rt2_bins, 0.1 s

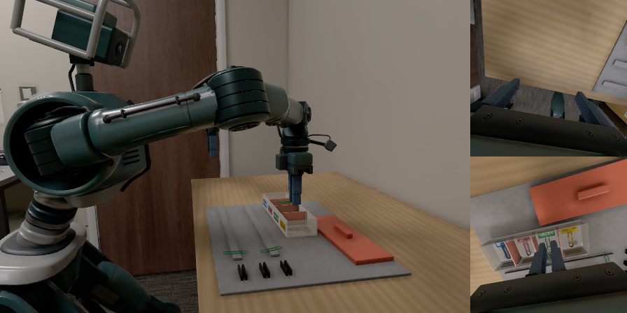R 518 -76 71, 0 -1 -100, 0 -100 1, 10. L 344 282 146, 0 0 -100, 0 -100 0, 110. Base. Camera 258 -800 305, 15 98 -16, 99 -16 -2

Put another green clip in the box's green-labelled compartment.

0 129 128 118 128 128 128 236 128 128 128 128 128 128 0 128 128 128
